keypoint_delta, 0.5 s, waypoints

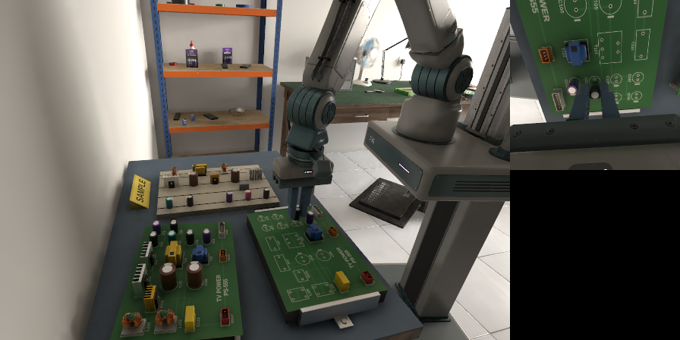R 105 360 522, -1 100 0, -97 -1 -26, 14. Camera 423, 2 45 89, 100 -4 0

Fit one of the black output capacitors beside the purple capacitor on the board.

R501506497487500497514500504
